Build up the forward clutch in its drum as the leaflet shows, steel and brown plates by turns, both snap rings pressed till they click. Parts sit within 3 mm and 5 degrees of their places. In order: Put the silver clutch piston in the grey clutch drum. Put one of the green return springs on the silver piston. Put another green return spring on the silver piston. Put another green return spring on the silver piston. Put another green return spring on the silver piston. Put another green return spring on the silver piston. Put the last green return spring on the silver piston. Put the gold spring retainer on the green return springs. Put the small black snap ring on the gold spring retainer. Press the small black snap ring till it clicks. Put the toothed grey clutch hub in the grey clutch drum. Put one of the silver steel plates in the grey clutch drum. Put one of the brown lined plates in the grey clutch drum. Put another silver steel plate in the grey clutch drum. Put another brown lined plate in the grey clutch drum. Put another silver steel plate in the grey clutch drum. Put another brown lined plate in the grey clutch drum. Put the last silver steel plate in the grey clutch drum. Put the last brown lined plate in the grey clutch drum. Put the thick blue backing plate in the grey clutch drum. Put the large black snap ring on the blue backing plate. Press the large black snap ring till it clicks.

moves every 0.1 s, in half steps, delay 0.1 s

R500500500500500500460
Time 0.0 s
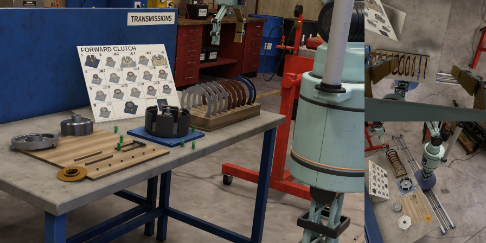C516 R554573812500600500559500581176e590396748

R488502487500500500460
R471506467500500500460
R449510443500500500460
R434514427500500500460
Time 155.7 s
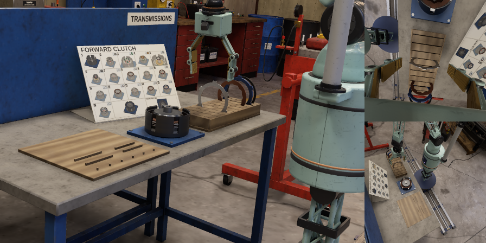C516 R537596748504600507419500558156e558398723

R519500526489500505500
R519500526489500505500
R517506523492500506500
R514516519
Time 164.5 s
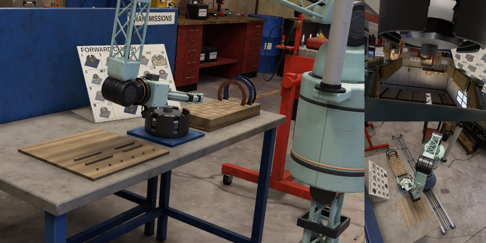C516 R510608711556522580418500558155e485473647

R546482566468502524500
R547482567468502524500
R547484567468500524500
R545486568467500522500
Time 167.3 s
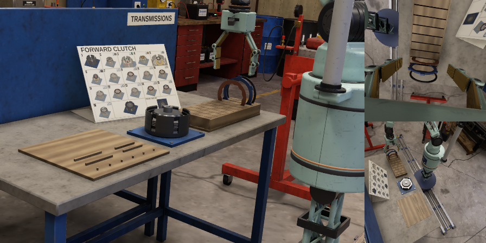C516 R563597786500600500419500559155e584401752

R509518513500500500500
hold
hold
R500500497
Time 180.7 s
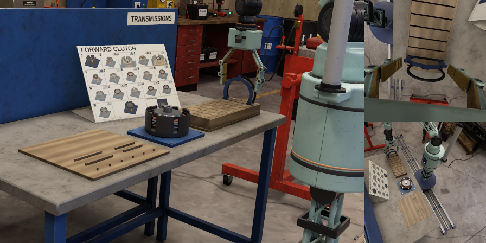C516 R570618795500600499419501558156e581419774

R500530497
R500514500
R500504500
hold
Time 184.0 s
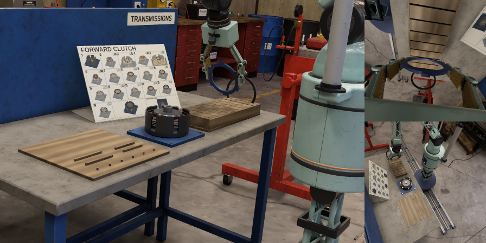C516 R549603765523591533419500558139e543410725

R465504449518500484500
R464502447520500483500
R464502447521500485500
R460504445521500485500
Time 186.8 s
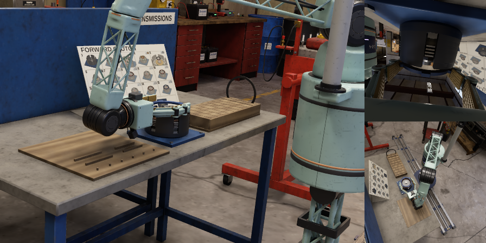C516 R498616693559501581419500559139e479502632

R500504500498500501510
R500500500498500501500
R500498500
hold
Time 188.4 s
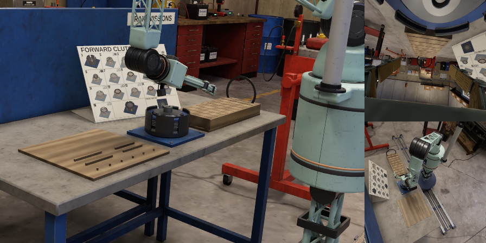C516 R522605728552544573419500558163e496447670

R556484583468502524500
R555484579469500522500
R552488571471500521500
R549488566473500520500
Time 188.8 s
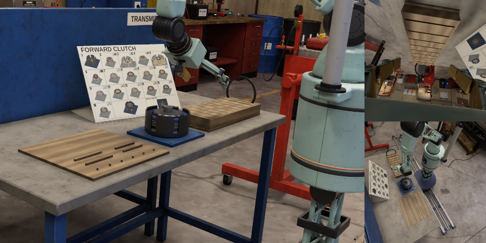C516 R534602745543568560419500558163e514425695

R543490562476500518500
R541490559477500517500
R540490555479502515500
R539490553481500514500
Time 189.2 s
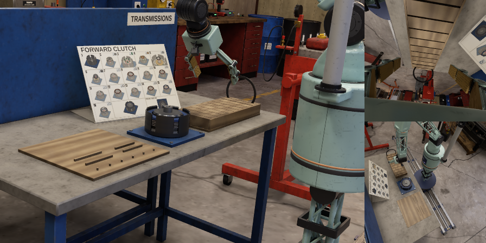C516 R544600760533584544419501559163e534413715

R537492554482500516500
R536492556482500516500
R536492553481500514500
R537492550481500514500
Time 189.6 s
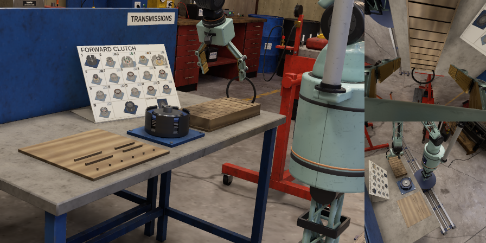C516 R551598770524591533419500558163e553405730

R534492547482500513500
R528494541485500511500
R523496535489500508500
R523496535489500508500
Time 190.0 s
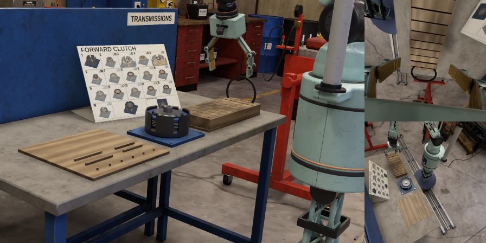C516 R558597779516596521419501558163e567402740

R525494534490502510500
R523496535490502510500
R522498533489500508500
R522498533490498507500
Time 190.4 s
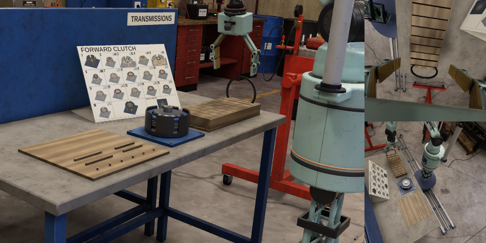C516 R563597786509599513419500559163e578401748

R524498532490500507500
R522496533490500507500
R527500540489500508500
R537504554489500508500
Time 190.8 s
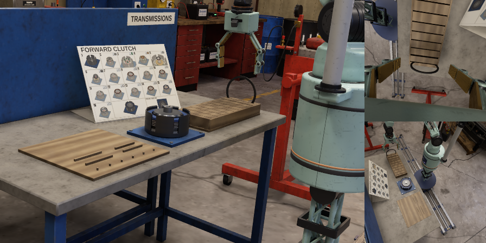C516 R568596794504600505419501559163e587402755

R542510561493500508500
R532518544496500505500
R514520519
R505514506
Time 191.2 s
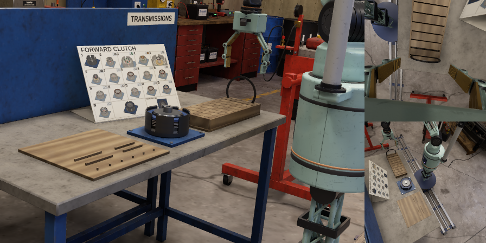C516 R575599804499600499419500559163e594405764

hold
hold
hold
hold
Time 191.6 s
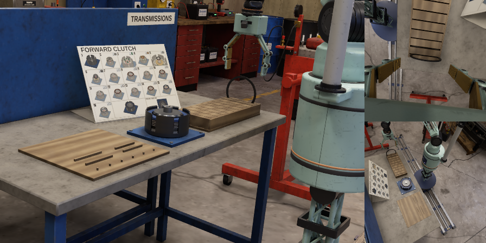C516 R575600804499600500419500559163e594406764

R499522498
R497546500
R497572500
R500582500
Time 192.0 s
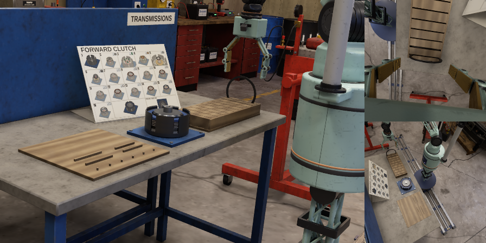C516 R575606804500600500419500559163e590412770

R500580500502500499500
R500570500
R500548500
R500532500
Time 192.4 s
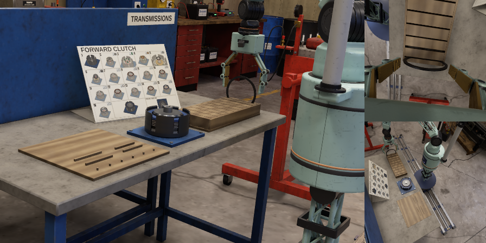C516 R575622804501600499419501559163e585424781

R500516500
hold
hold
R500498500500500500474
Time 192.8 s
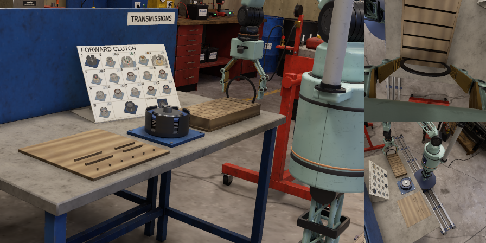C516 R575626804500600500419500559163e584425782

hold
hold
hold
hold
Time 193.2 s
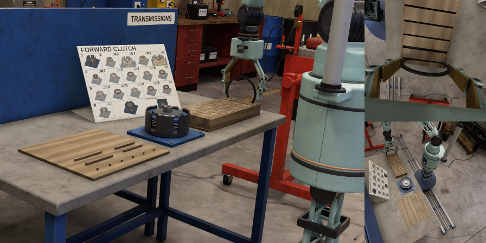C516 R575625804500600500419500559146e584425782

hold
R500496500
R500474500
R500446500
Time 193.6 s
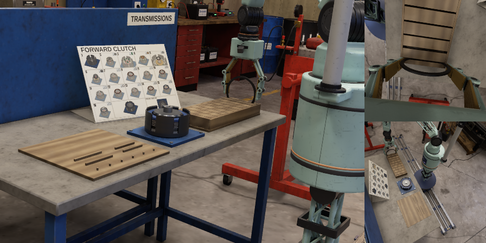C516 R575625804500600500419500559145e585424781

R502416499
R496406495500500500500
R478426469503500498500
R457458442506500495500
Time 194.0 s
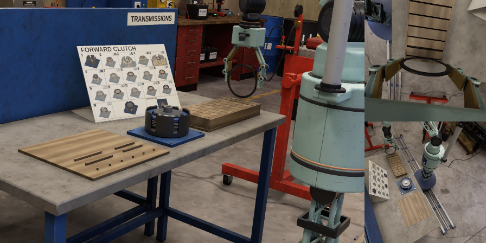C516 R574607803500600501419499559145e589409767

R457484442508500491500
R472494459507498492500
R483500473505500494500
R484504472505500494500
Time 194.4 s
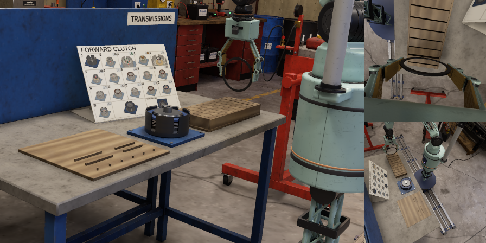C516 R567604793505600508419500558145e579406757

R481500471506500495500
R481498474508500494500
R483500473508500494500
R480502470510500493500
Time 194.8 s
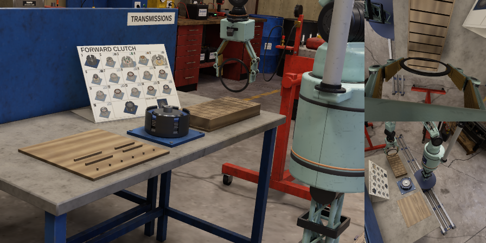C516 R563604787509599513419500558145e572406752

R479500468511500492500
R478500469513500491500
R479502468512500489500
R476502463512500489500
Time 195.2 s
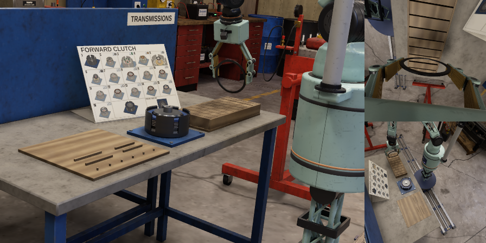C516 R559604781515596522419500558145e561407744

R469502458516500488500
R464502452519500486500
R464502447521500485500
R465502446519500486500
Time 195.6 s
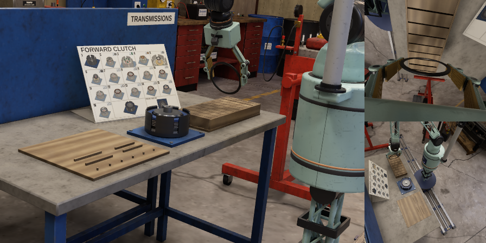C516 R552604772524591533419500558145e544411731

R464502447519500486500
R464502447518500484500
R461504444520500483500
R460504442523500483500
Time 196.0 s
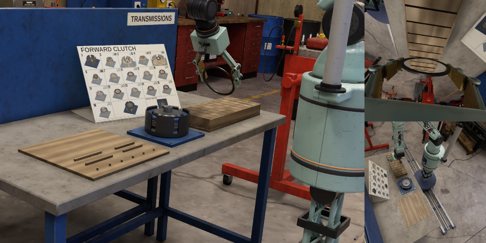C516 R544605760534582546419500558145e526419713

R458502439523500483500
R455504439524500482500
R454504434526500481500
R450504428527500480500
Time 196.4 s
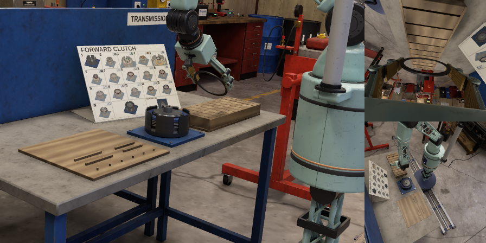C516 R535605747543568559419500559145e508432692

R448504422529500479500
R444506420531498478500
R442506421531498478500
R445506421531500478500
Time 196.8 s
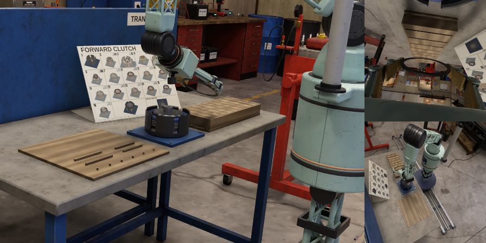C516 R524606730552547572419500559145e493452667

R446506423531500478500
R443508423531498478500
R443510423531498478500
R442514421529498479500
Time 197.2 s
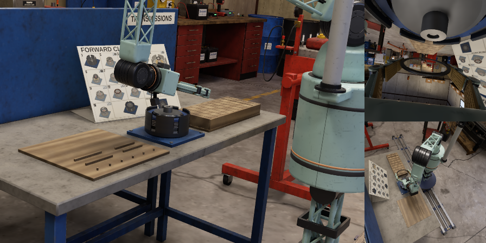C516 R512607713558522579419501559145e484476647

R443518423526498481500
R447522427519498486500
R459526444512498493500
R475528469506498498500
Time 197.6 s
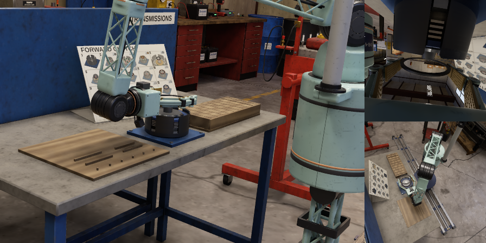C516 R499612695559501581419500559145e480497634

R488526491502498499500
R497516502
hold
hold
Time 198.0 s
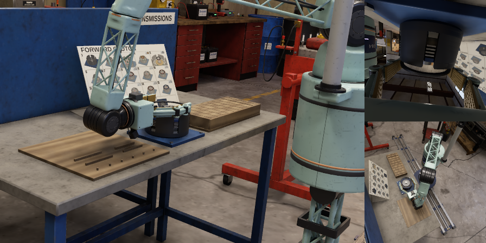C516 R498615693558499581419500558145e479502632

hold
hold
R500508503
R500514503
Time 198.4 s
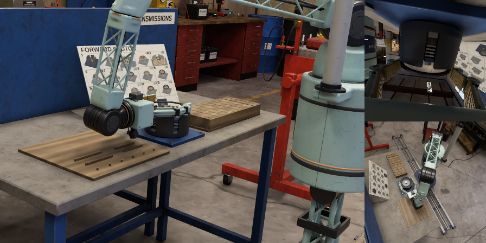C516 R498615694558500581419500558145e479501633

hold
R500502500500500500511
hold
hold
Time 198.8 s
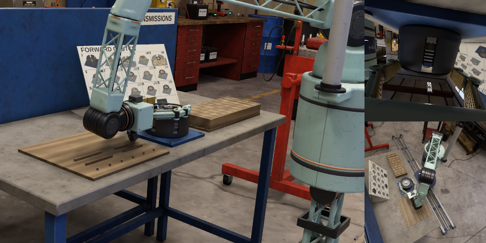C516 R498617694559500581419500559147e479503633

hold
R500498500500500503500
R500490500495502506500
R499482498491504512500
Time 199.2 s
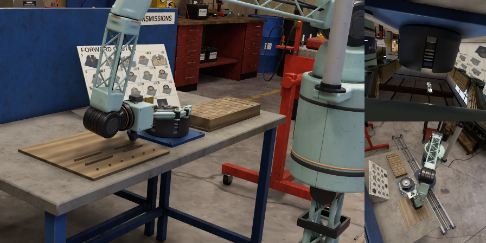C516 R498617694559501581419500559156e479501633

R497482500484506519500
R497488500477510527500
R498492497474512529500
R496494495475512531500
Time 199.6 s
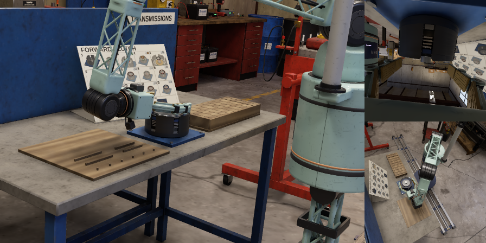C516 R498613694561519577422495563156e483482638

R496496495475510531500
R497496500472510530461
R497496500472512530500
R496498498474512532500
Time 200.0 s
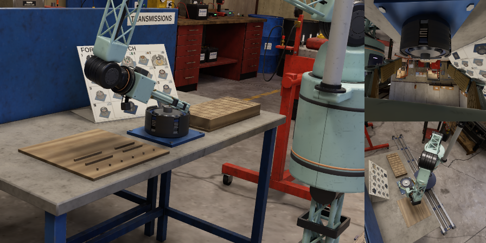C516 R497613693559545567428491569156e490462645

R498498497475512531500
R499496498474510529500
R499498498472510530500
R499498498472510530500
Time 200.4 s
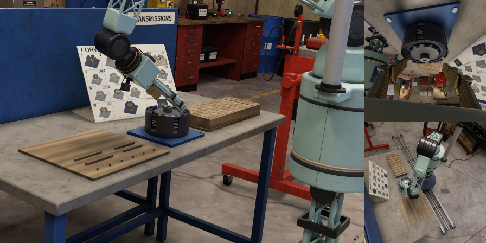C516 R496613693551567554436489576118e499444654

R499498498472510530500
R499498498474512529500
R500498500474512529500
R500500500474510529500
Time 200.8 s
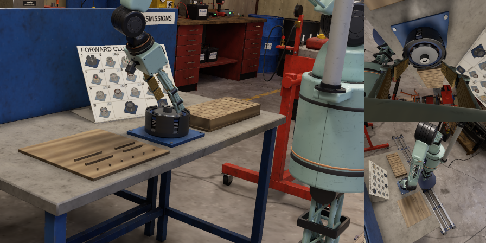C516 R497612692538585537444490582117e509429665

R500500500474510532500
R500500500474510532500
R503502500472510530500
R503504500473510527500
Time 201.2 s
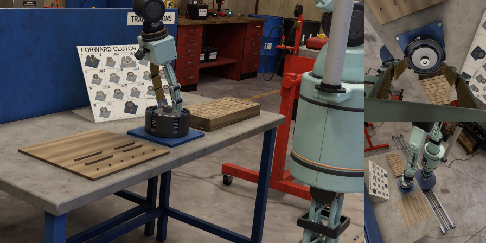C516 R496613692520596519451493587117e518418676

R503504500476510525500
R501504502479508523500
R501510502485506516500
R501516502490504510500
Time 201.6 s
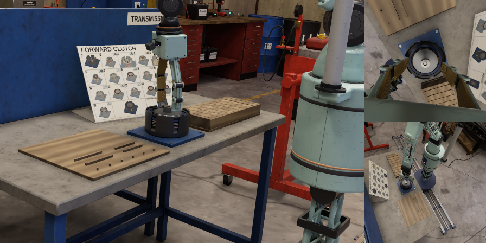C516 R497614692503600503458499591117e523415686

R500514500
R500506500498500501500
hold
hold
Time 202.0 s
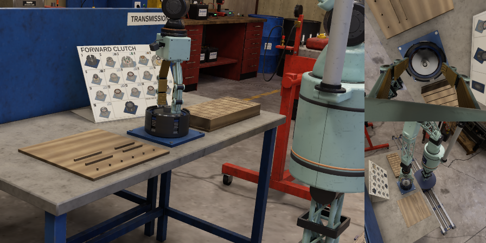C516 R497616692500600500459500591117e522416688

R500504497
R499508498
R499512498
R500512500
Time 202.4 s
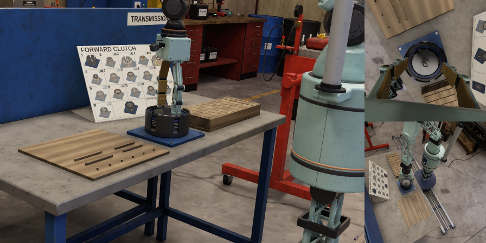C516 R497617692500600500459500591117e521417688

R500512500
R500512500
R500514500
R500518500
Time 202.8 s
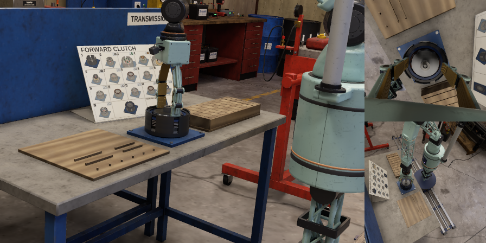C516 R497619692500600500459500591118e520418689

R500524500
R500528500
hold
hold
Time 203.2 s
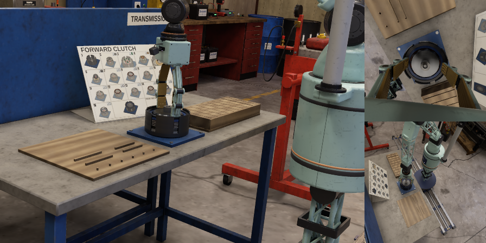C516 R497619692500600500459500591120e519419689

R500484500
R500442500500500500540
R502408499500500500540
R500398500500500500540
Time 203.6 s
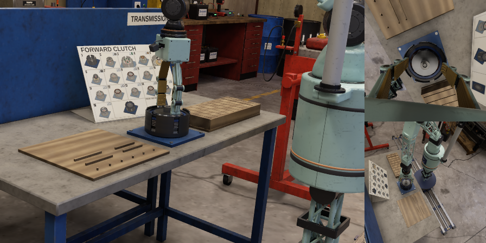C516 R497611692500600500459500591117e528410687

R498400501499500498540
R500400500499500498538
R500408500
R500422500
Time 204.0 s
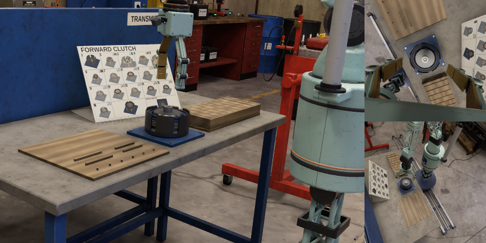C516 R497590692499600500459500591161e546396685

R500444500
R500462500
R500480500
hold
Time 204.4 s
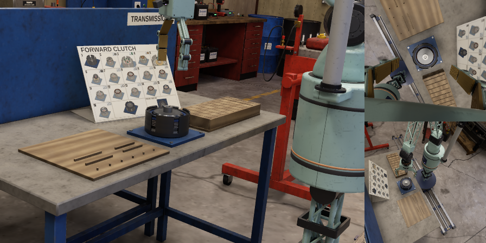C516 R497579692499600500459500591170e554391683

hold
hold
hold
hold
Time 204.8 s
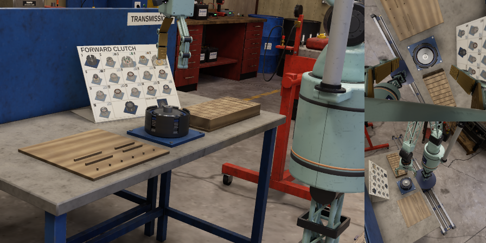C516 R497579692500600500459500591170e554391683

hold
hold
hold
hold
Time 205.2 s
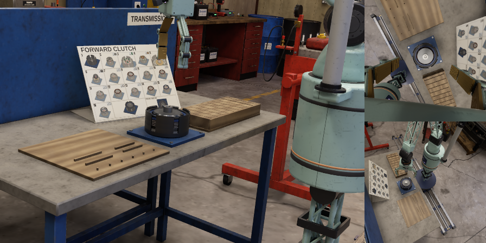C516 R497579692500600500459500591170e554391683

hold
hold
hold
hold
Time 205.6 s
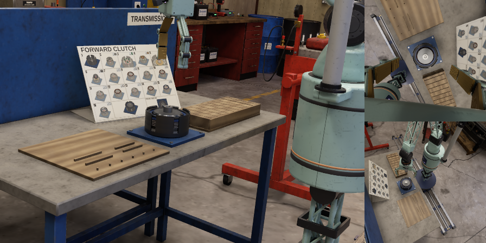C516 R497579692500600500459500591170e554391683

done
